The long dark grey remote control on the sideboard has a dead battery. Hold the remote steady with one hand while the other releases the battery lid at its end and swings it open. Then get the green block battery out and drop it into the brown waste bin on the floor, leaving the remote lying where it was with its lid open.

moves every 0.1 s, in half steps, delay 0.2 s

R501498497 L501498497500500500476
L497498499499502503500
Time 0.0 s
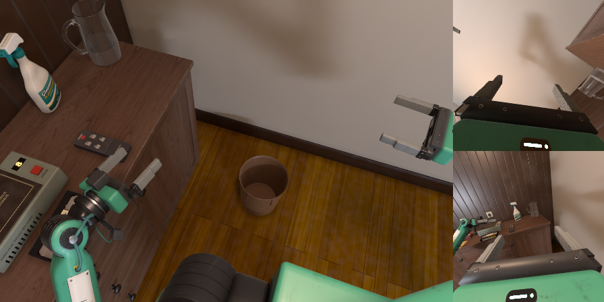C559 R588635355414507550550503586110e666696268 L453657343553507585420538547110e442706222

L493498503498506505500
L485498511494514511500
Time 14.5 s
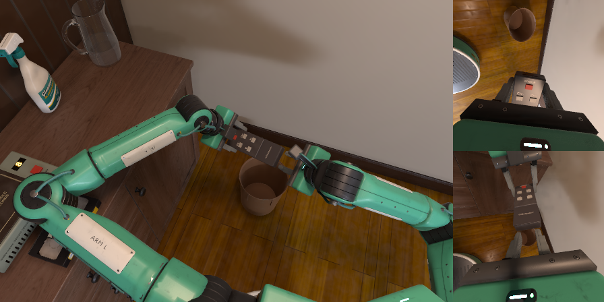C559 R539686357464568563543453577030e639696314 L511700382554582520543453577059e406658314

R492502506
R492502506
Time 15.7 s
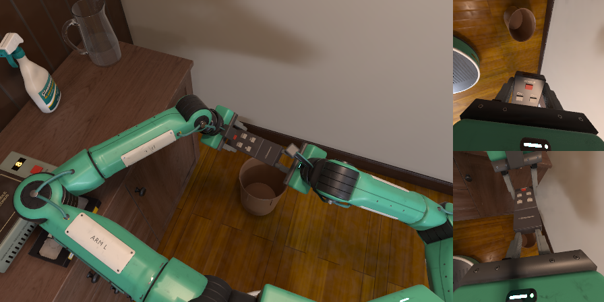C559 R538686358463568564544452576030e638696314 L511700382554582520543453577059e406658314

R489486496
R487484495
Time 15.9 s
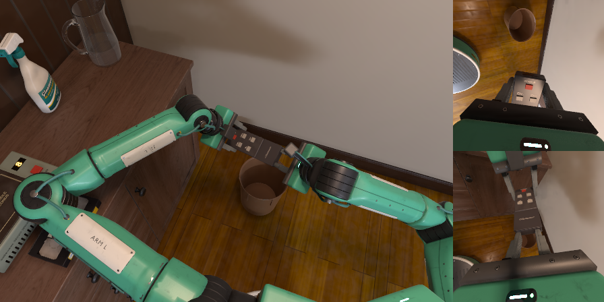C559 R537685358463568564544452576030e637695315 L511700382554582520543453577059e406658314

R481480498
R476478500
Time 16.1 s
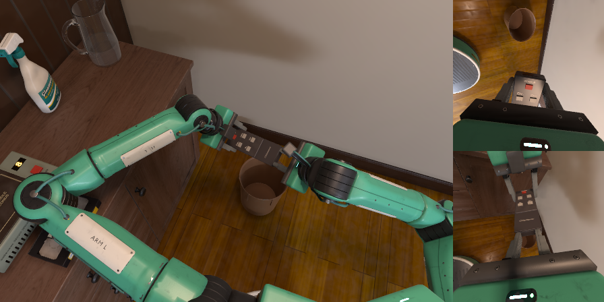C559 R536683358464568564544452576030e635693316 L511700382555582519544453577059e406658314

R470478503
R461478507
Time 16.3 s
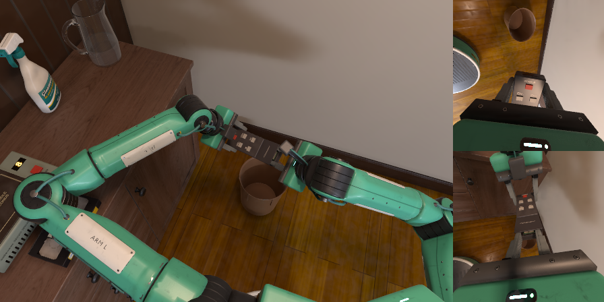C559 R533681358464568564544452576030e633692317 L511700382554582520543453577059e406658314

R457482512
R456490519
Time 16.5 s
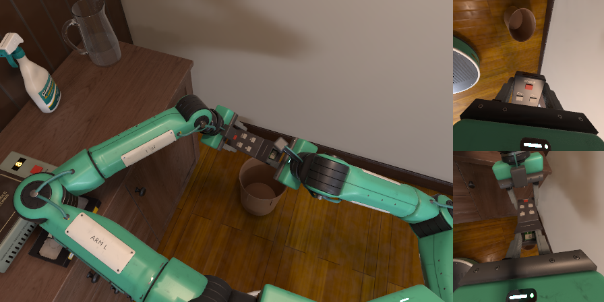C559 R529679359464568564544452576030e629689318 L511700382554582520543453577059e406658314

R456498523
R463506524
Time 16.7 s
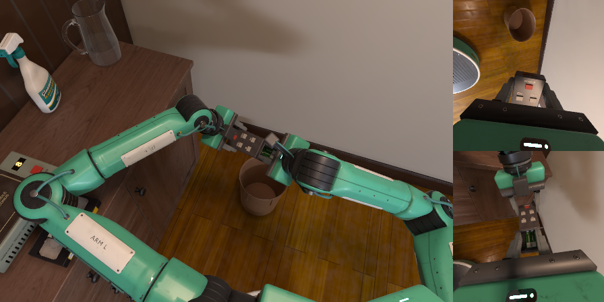C559 R524678361464568564544452576030e624687319 L511700382554582520543453577059e406658314

R473510522
R484508514
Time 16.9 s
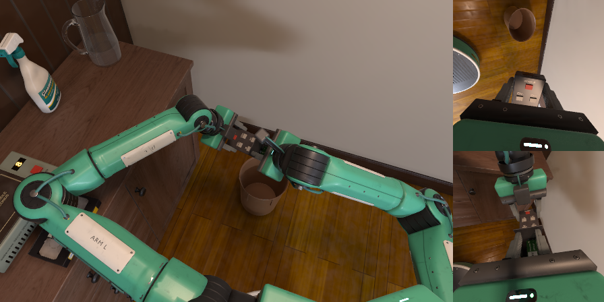C559 R520679363464568564544452576030e622687320 L511700382554582520543453577059e406658314

R493506508
hold
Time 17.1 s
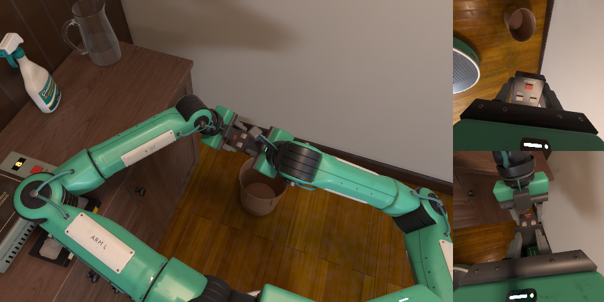C559 R518680366464568564543452576030e620686320 L511700382554582520543453577059e406658315

R499500498
hold
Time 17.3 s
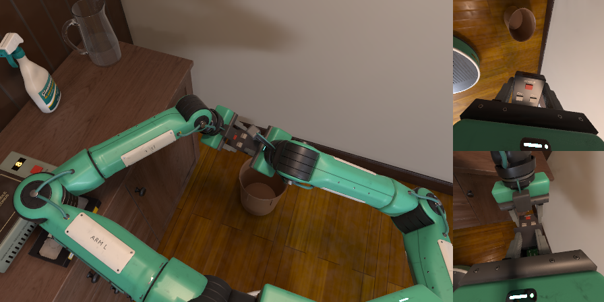C559 R517681367464568564544452576030e619687320 L511700382554582520543453577059e406658315

hold
R510498493
R523500487e512514497
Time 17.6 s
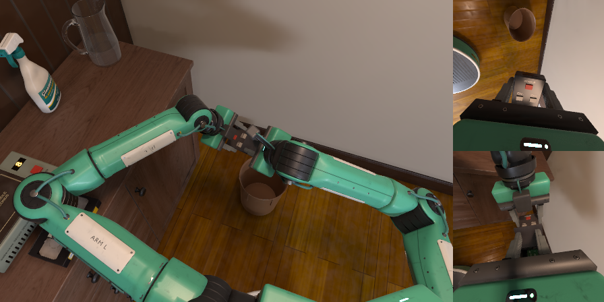C559 R517681367464568564544452576030e619687320 L511700382554582520543453577059e406658314

R538504482
R545506479
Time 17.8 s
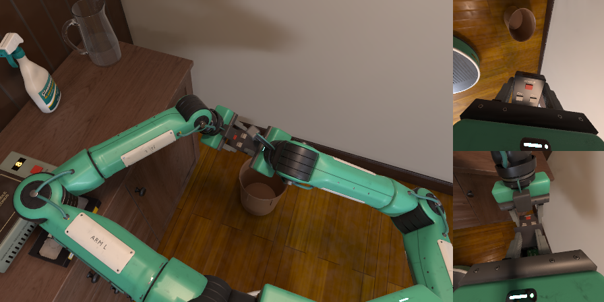C559 R518681366464568564544452576030e619687320 L511700382554582520543453577059e406658314

R540504481
R528502485
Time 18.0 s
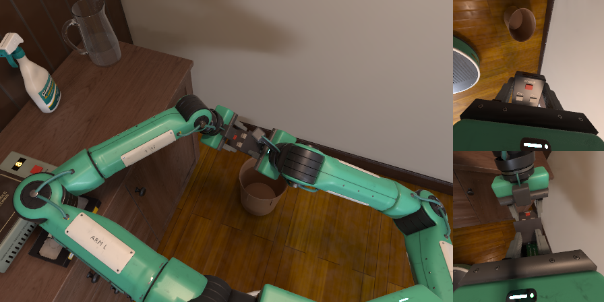C559 R522682364464568564544452576030e625690319 L511700382554582520543453577059e406658314

R514500491
hold
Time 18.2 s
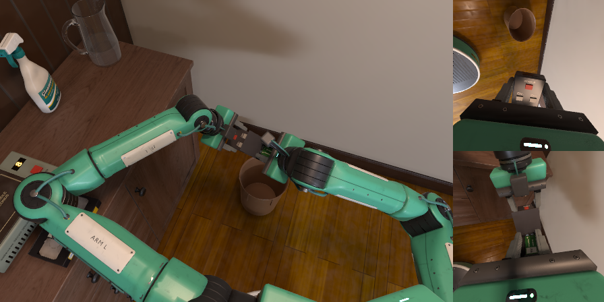C559 R526682363463567564544452576030e626691318 L511700382554582520544453577059e406658314

R501498497
hold
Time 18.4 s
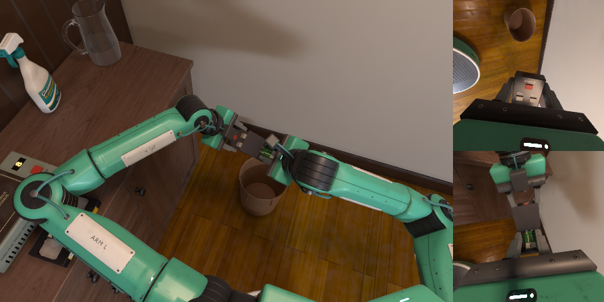C559 R527682362464568564544452576030e628691318 L511700382554582520543453577059e406658314

hold
R503502501
R504506503
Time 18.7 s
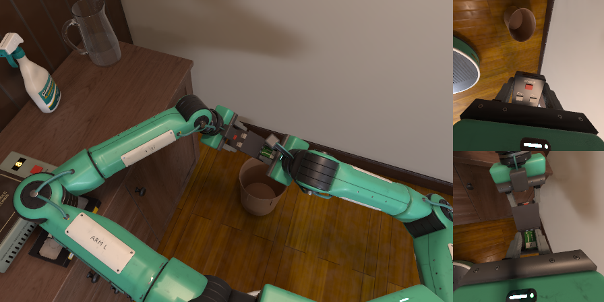C559 R527682362464568564544452576030e628691318 L511700382554582520543453577059e406658314

R504508503
R504506503
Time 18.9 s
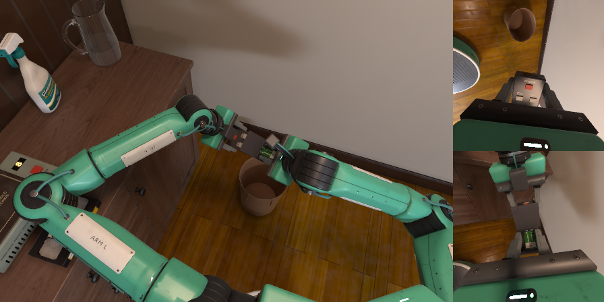C559 R527683362464568564544452576030e628691318 L511700382554582520543453577059e406658314

R505508502
R505508502
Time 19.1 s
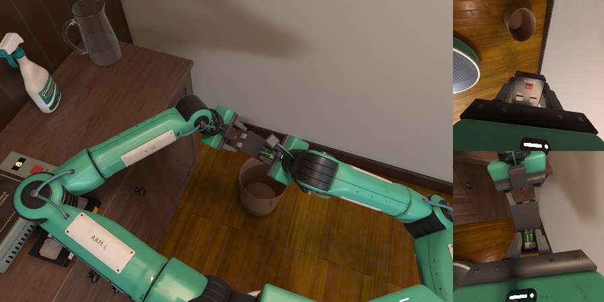C559 R528684363464568564544452576030e628692318 L511700382554582520543453577059e406658314

R504508500
R504504500
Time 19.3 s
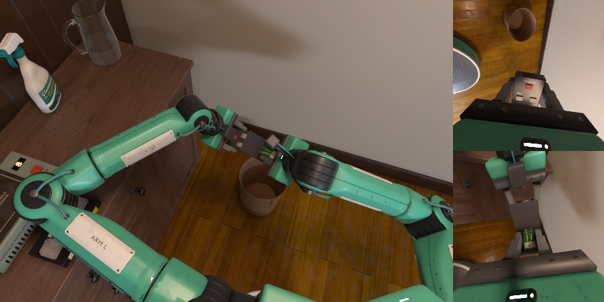C559 R528685363464568564544452576030e629693317 L511700382554582520543453577059e406658314

hold
hold
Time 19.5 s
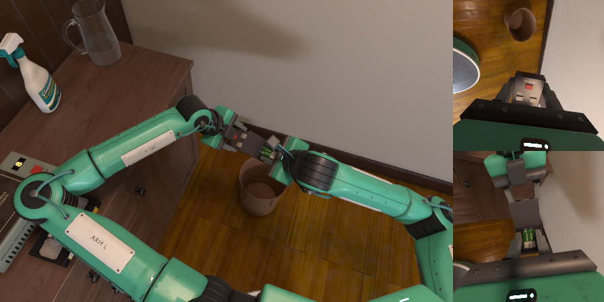C559 R528686364464568564544452576030e630693317 L511700382554582520543453577059e406658314

hold
R501498497498500501470
hold
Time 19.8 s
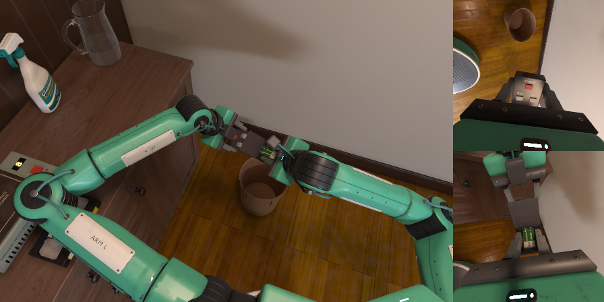C559 R529686364464568564544452576030e630693317 L511700382554582520543453577059e406658314

hold
hold
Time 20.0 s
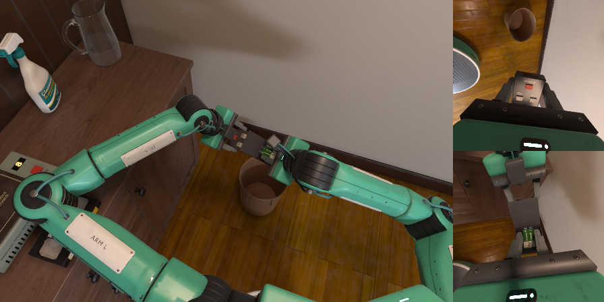C559 R529686364463568563544452576025e630693317 L511700382554582520543453577059e406658314

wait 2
R495488494
R489476490
R490464483501502502500
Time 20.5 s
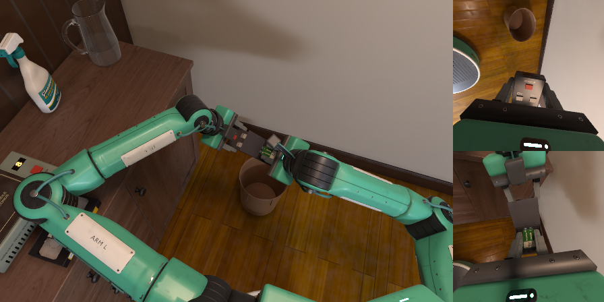C559 R529686364463568563544452576025e630693317 L511700382554582520544453577059e406658314

R501458473
R534458455499504503500
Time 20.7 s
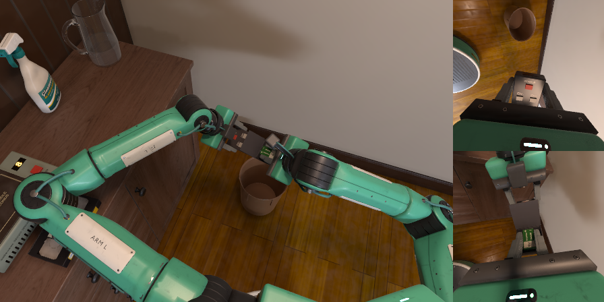C559 R527683363463568563544453576025e627691318 L511700382555582519543453577059e406658314

R561470447497508508500e540506490
R565512469496510511500e551544481
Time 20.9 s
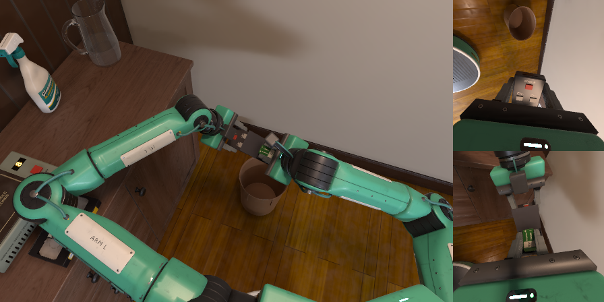C559 R528679360463568564545453576025e629689318 L511700382554582519543453577059e406658314

R552554502494512511500 L499498498
R532580529494512511500 L484498499499498503500
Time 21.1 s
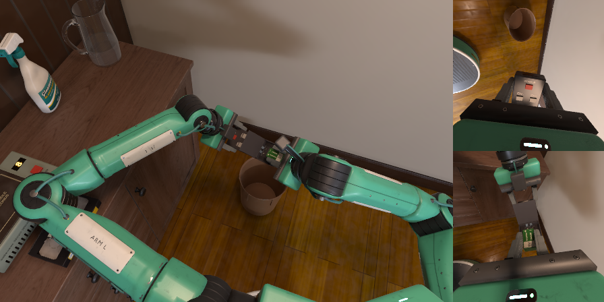C559 R533677355463567564548454575025e632690317 L511700382554582519543453577059e406658314

R515588542496510511500 L467498500498498505500
R507590548498510510500 L439496498494496507500
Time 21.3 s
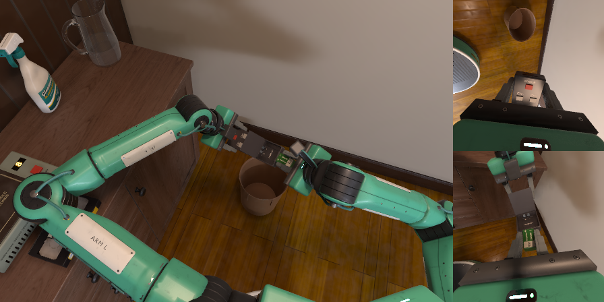C559 R540684356463567565554459573025e638700313 L511700382554582520543453577059e406659314

R507590548498510510500 L412500502494494510500
R507588548498508510500 L395500503493494512500
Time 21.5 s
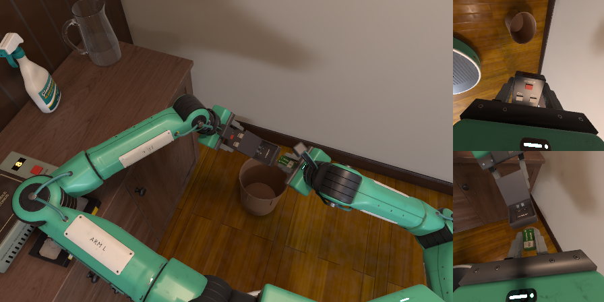C559 R541694361463566565558462572025e640707311 L506700382552583519544455578059e404661311

R507586548496508511500 L389500504492494515500
R508586545495508509500 L389500504492492517500
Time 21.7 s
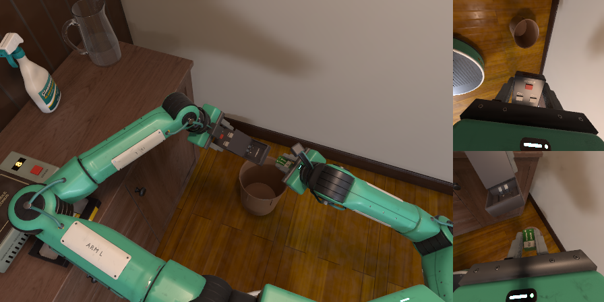C559 R541701365463566565561464571025e640710309 L498700383549585519543457579059e402663309

R509586547497510508500 L387500505492492517500
R509588547498510510500 L387500505491492518500
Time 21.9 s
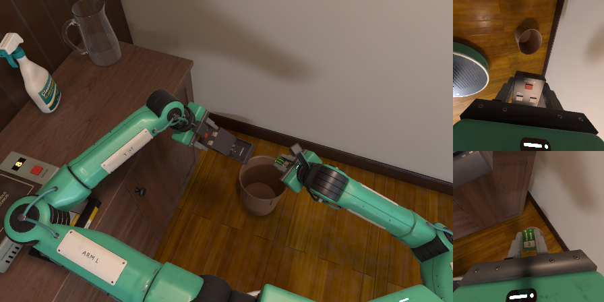C559 R542713372462566565565469569025e641718305 L484700384543589517544463582059e399670303

R509588547498508510500 L387500505491492518500
R509586547498508510500 L387500505492492515500
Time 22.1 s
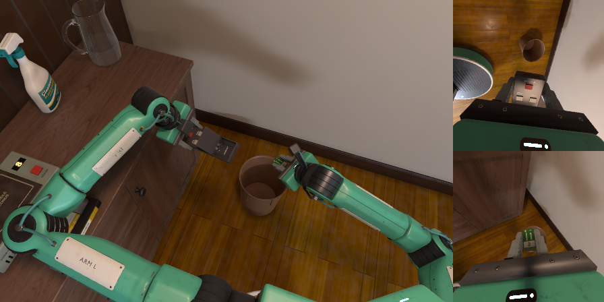C559 R543720376463565566568471567025e641721304 L475701384539591516543467584059e398671302

R507586548498510510500 L387500505492492515500
R506586546496510511500 L386500503492492517500
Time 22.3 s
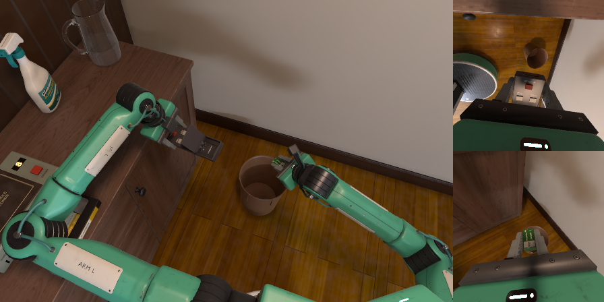C559 R544732383462565566571475565025e640728300 L459701385531594514543473586059e397676299

R507586548496508511500 L387498505492492517500
R507586548498508510500 L387498505492492517500
